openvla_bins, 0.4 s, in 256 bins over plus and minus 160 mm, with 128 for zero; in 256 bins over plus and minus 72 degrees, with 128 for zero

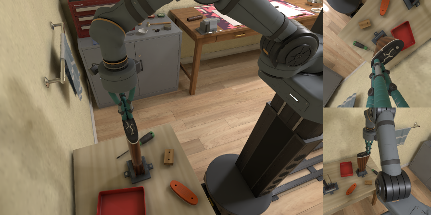R -119 24 667, 1 70 71, 33 67 -66, 8. Base. Camera 777, 0 -70 -71

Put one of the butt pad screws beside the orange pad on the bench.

129 127 128 127 67 66 0 128 128 128
